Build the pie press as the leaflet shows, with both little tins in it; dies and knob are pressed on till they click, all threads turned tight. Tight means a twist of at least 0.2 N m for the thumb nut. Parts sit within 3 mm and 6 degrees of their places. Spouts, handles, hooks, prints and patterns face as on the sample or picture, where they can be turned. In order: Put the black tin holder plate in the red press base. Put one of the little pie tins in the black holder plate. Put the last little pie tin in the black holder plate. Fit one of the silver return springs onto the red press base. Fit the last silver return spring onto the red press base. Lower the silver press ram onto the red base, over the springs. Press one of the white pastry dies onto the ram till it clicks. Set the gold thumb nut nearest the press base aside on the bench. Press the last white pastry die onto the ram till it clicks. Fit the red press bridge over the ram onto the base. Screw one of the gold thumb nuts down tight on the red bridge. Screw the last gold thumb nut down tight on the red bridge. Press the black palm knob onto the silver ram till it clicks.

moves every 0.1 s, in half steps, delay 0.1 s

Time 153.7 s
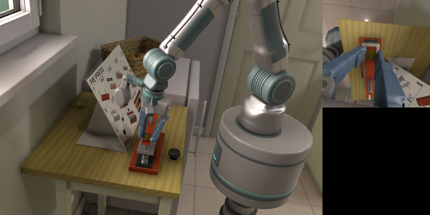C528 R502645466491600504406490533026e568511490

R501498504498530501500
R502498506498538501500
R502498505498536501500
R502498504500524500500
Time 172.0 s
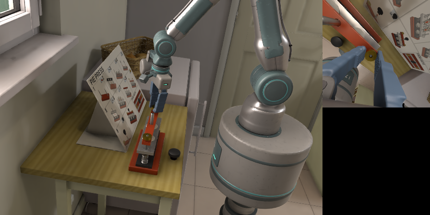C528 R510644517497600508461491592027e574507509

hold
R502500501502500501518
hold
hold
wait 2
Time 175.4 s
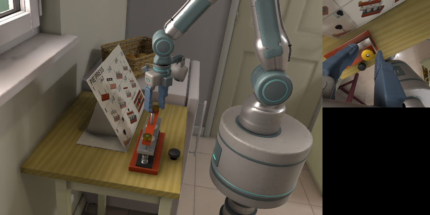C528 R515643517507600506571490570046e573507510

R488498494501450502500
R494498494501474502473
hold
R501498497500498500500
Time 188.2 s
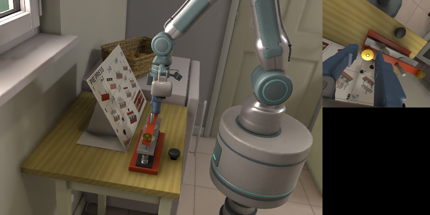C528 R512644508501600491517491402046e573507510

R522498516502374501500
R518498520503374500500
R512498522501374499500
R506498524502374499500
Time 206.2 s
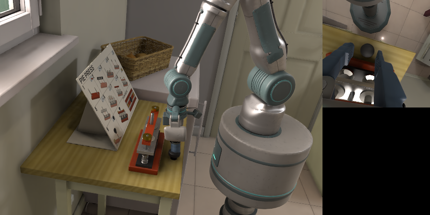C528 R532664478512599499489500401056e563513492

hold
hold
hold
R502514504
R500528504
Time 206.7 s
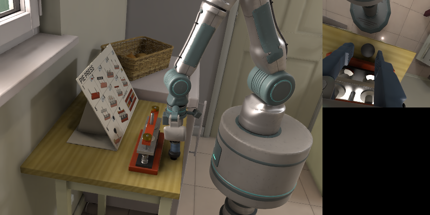C528 R532664479512599499489500401056e563513492

R500538504
R500536502
R502532502
R502522502
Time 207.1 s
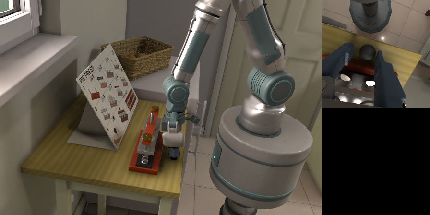C528 R532671479512599499489500401056e556517490

R502510504
R503502508
hold
hold
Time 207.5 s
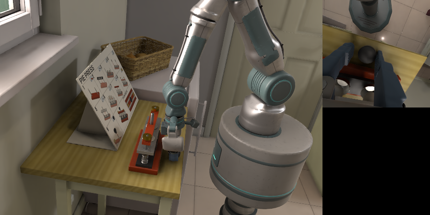C528 R532674480512599499489500401056e553519490

hold
R502498500500500500475
hold
hold
hold
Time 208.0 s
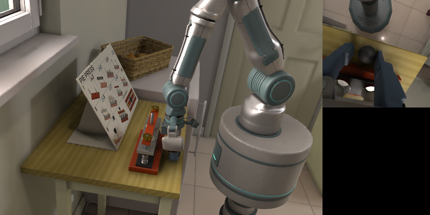C528 R532674480512599499489500401051e553519490

hold
hold
hold
hold
R500476502
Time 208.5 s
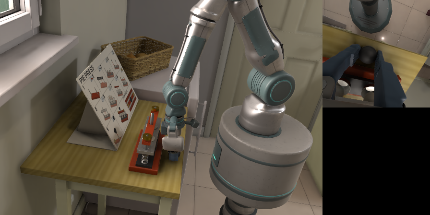C528 R532674480512599499489500401041e553519490

R498450502
R492418503
R484396504
R475382507
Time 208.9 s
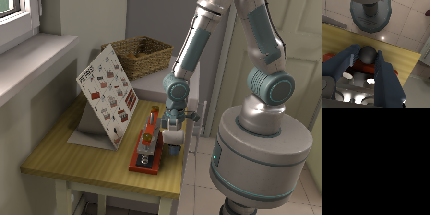C528 R531665480512599499489500401041e561514492

R467378508500502498500
R460388506
R457400507
R451414508
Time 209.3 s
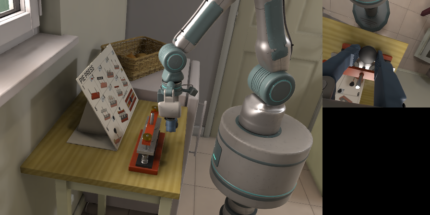C528 R525642481512599499488500401041e577506499

R447424508
R445444511
R449466510500498500500
R463494508
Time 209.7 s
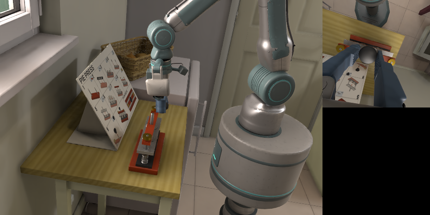C528 R514627483513599499488500401041e580505501

R478510504
R492512503
hold
hold
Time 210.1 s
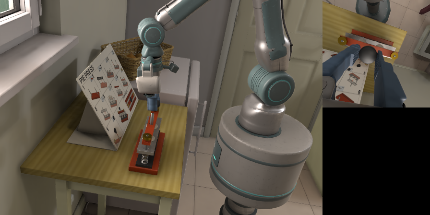C528 R508628484513599499489500401041e575507500

hold
R502512502
R502524502
R504528502
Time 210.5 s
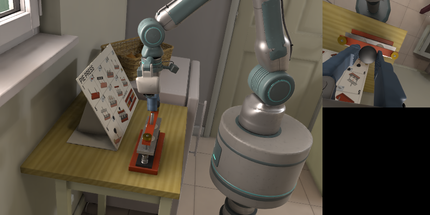C528 R508628484512599499489500401041e574507500

R502520502
hold
hold
hold
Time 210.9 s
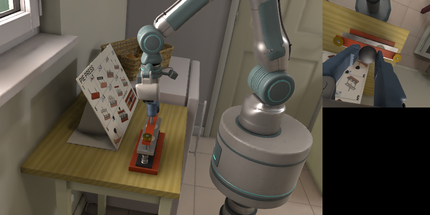C528 R508633484513599499489500401041e572508500

hold
R502504500
R502512500
R502516502
R502514502
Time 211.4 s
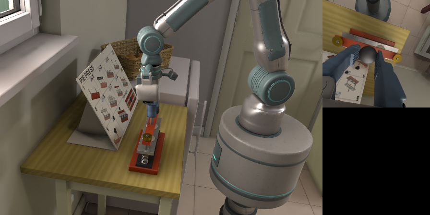C528 R508635484513599499489500401041e571508500

R504520502500498500500
R504526502
R504530502
R504534502
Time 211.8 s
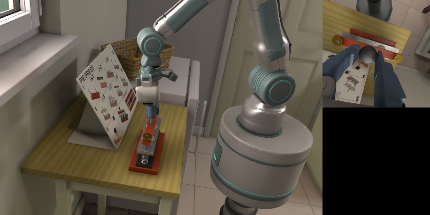C528 R508635484512599501489502401041e570509499

hold
hold
R504522502
R504510502
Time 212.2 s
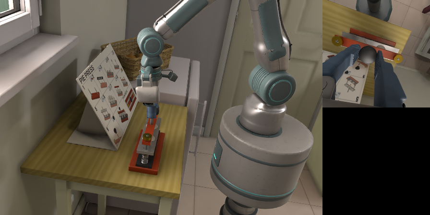C528 R508635484512599500489501401041e570509499

R504502502
R502494502
R504492502
R504490502
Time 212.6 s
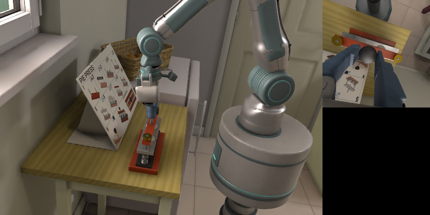C528 R508635484513599499489501401041e570509499

R504490502
hold
hold
hold
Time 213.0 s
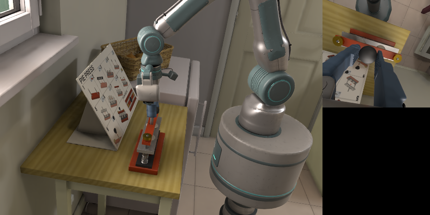C528 R508634484512599499489500401041e571508500

R502502500
R502506500
hold
R502500502500500500511
hold
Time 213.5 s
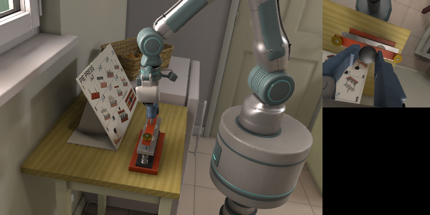C528 R508635484512599499490501401041e571508499

hold
hold
hold
R502498498
R502498496
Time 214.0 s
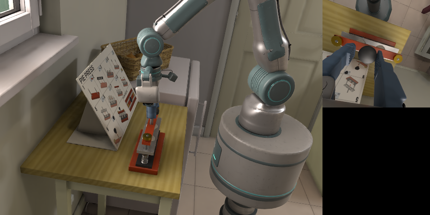C528 R508635484513599499489501401052e570508499

hold
hold
hold
R502478502
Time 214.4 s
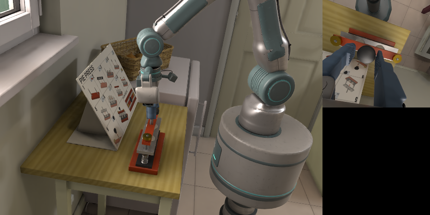C528 R508635483513599499489501401052e570509499

R502458502
R502436502
R504426500
R504424500
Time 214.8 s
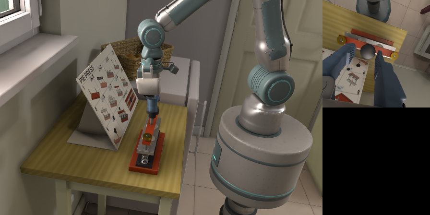C528 R508626483512599499489501401052e575507500

R502432500
R502448502
R502464502
R502480502
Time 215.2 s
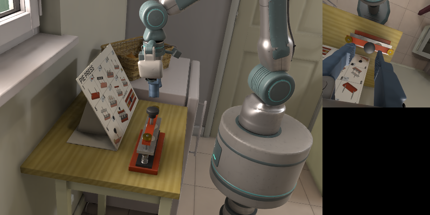C528 R508614483512599499489501401052e581504501

hold
hold
hold
hold
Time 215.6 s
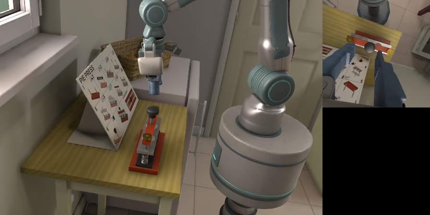C528 R508613483513599499489501401052e582504502

hold
hold
hold
hold
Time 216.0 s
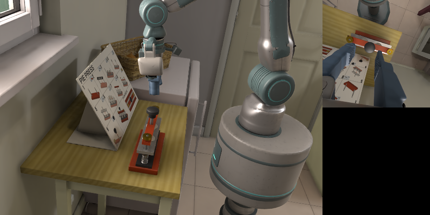C528 R508613483513599499489501401052e582504502

hold
hold
hold
hold
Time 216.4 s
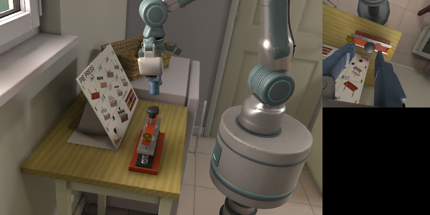C528 R508613483513599499489501401052e582504502

done
